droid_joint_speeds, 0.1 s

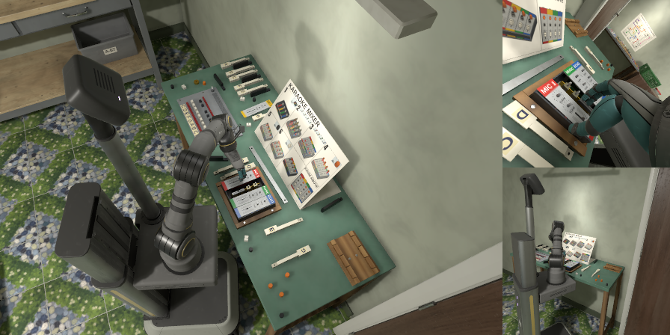R joints -56 27 16 98 -30 86 149, 266 302 87, 0 1 -100, 39 -92 -1, 48, tips 13 9 105, 20 70 105, 5 69 105. Torso joints 502. Base. Camera 268 -372 1247, 4 51 -86, 100 -5 1

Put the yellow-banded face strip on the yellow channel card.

[0.00, -0.01, 0.00, 0.01, 0.00, 0.00, 0.01, 0.40, 0.000, 0.000, 0.000, 0.000, 0.000, 0.000, 0.000, 0.000, 0.000, 0.000, -0.071, 0.154, 0.00]
